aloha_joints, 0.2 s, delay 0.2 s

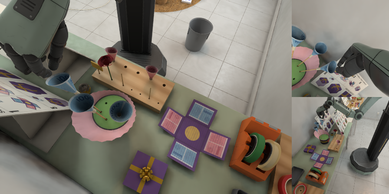R joints -3 30 93 -27 -86 10, 746 -61 1072, 0 -30 -96, 94 -32 10, 0, tips 20 45 148, 22 66 150, 8 52 89, -13 48 80. Torso joints 749. Camera 944 165 1369, -46 -2 -89, -11 99 4
[-0.053, 0.528, 1.616, -0.478, -1.499, 0.170, 0.00, 0.020, 0.045, 0.148, 0.022, 0.066, 0.150, 0.008, 0.052, 0.089, -0.013, 0.048, 0.080, 0.749]

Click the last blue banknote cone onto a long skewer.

[-0.061, 0.490, 1.632, -0.511, -1.445, 0.211, 0.00, 0.020, 0.047, 0.148, 0.022, 0.066, 0.150, 0.008, 0.052, 0.086, -0.014, 0.049, 0.077, 0.749]
